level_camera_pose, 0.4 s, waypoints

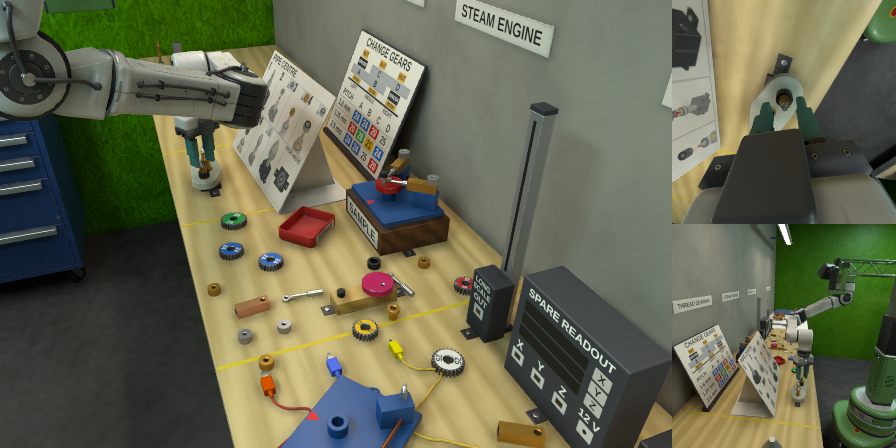R -335 599 1242, 0 100 0, -65 0 -76, 35. Base. Camera 683, 0 54 84, 100 0 0
R416650560500600500435500424035 B500500500

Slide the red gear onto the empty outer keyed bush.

R429642550497600503421500439059
